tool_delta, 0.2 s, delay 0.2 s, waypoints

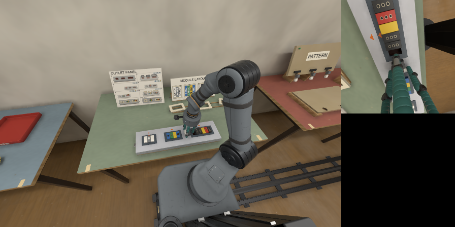R 121 690 392, 0 100 0, 64 0 -77, 53. Base. Camera 762, 0 78 63, 100 0 0

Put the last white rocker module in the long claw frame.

R512507491495509500499 B500500500
